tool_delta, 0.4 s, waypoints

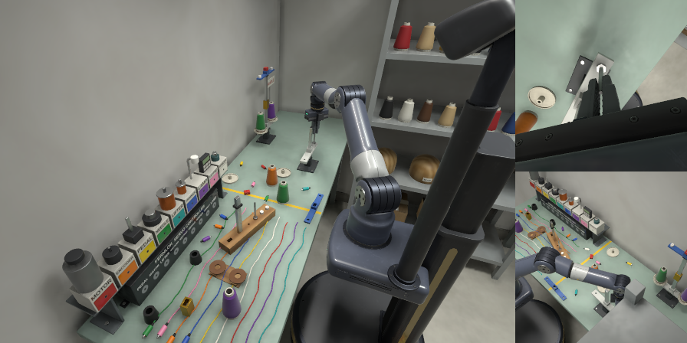R 285 664 1322, 1 100 0, 94 -1 35, 7. Base. Camera 830, -1 57 82, 100 2 0

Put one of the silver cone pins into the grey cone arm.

R500499501500500500515
